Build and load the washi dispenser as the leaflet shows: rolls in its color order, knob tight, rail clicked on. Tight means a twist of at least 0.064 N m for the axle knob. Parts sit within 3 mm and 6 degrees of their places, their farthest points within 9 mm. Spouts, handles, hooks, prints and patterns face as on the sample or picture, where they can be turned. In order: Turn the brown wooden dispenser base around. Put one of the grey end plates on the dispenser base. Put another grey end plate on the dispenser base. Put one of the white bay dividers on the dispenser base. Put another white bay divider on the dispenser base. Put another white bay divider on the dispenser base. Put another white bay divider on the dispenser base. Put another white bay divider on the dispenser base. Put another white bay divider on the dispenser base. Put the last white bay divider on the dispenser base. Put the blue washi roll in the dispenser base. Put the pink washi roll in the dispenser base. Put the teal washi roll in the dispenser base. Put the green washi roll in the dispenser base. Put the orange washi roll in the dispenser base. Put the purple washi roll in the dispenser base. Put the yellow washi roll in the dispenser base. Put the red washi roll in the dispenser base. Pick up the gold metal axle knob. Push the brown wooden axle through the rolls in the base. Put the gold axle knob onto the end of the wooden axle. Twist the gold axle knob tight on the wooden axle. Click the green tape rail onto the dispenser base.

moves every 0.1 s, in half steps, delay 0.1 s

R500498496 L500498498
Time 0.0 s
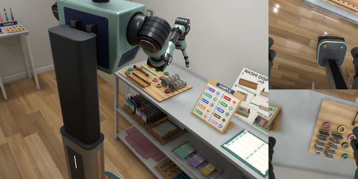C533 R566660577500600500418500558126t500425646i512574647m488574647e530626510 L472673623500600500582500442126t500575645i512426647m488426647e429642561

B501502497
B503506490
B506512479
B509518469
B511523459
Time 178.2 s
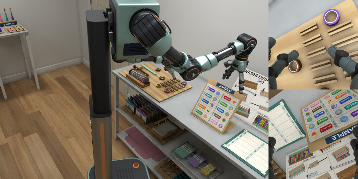C533 R634660515500600500479500598126t500425646i512574647m488574647e562626491 L577712627540577551531541414069t500534646i512429647m488467647e476652583

L574530500501456452500
L570530500502460456500
L556530499502468464500
L532530496501480478500
L514524497499490488500
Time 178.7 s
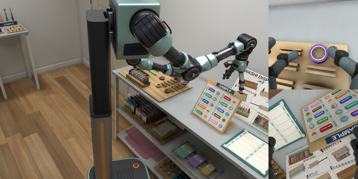C533 R634660515500600500479500598126t500425646i512574647m488574647e562626491 L596721628545559567571522433069t500534646i512429647m488467647e497653575

L504510500
L498500500
hold
hold
hold
L498510500
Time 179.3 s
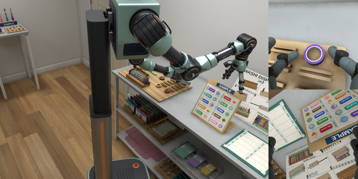C533 R633660515500600500479500598126t500425646i512574647m488574647e562626491 L597723628545558568573520435069t500534646i512429647m488467647e501652575

L496520500500498498500
L496522500
L496518498
L498512498
L498504498
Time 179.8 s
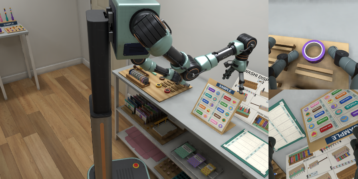C533 R634660515500600500479500598126t500425646i512574647m488574647e562626491 L597728628545557568574519435069t500534646i512429647m488467647e504652575

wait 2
Lt500502500
hold
Lm500507500
Lt500498501m500504502
Lt500496502m500504501
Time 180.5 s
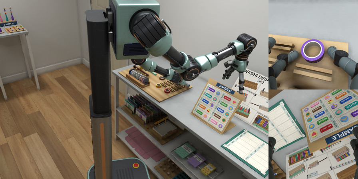C533 R634660515500600500479500598126t500425646i512574647m488574647e562626491 L597728628546557568574518435067t500533645i512429647m488468647e505651576

Lm500504501
Lm500505501
Lm500505501
Lm500506500
Lm500507499
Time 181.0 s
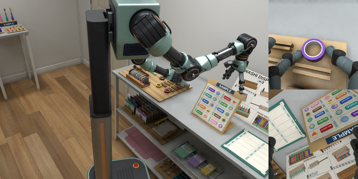C533 R634660515500600500479500598126t500425646i512574647m488574647e562626491 L597728628546557568574518435061t500530647i512429647m488475649e505651575

Lm500507499
Lm500507499
Lm500507499
Lm500506499
hold
L494502504m500505499
L488488505502502506500
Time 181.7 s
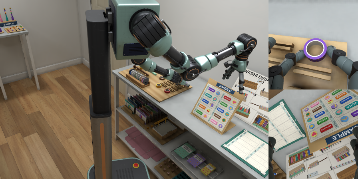C533 R633660515500600500479500598126t500425646i512574647m488574647e562626491 L597728628546557568574518435060t500531647i512429647m488479649e504651575

L476474507501508512500
L456468508499520522500t500496500
L435472512500532530500
L421476512500538536500
L415476515500542542500t500495501
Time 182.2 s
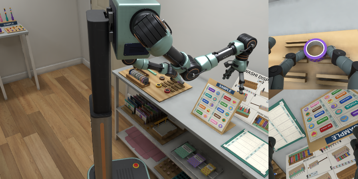C533 R634660515500600500479500598126t500425646i512574647m488574647e562626491 L586723630545566560557531423060t500531648i512429647m488479649e490653577

L411476515501546546500
L401474515501550550500
L395472516499554552500
L389472516497558556500
L387470518499558558500
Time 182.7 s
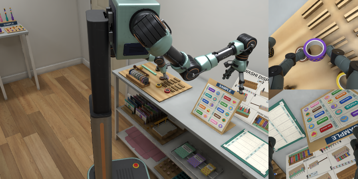C533 R634660515500600500479500598126t500425646i512574647m488574647e562626491 L560716634534585540500543410059t500530649i512429647m488479649e466648594

L387470518499558558500
L389472518499556556500
L391474518499554556500
L389472518499556558500
L393472518499554556500
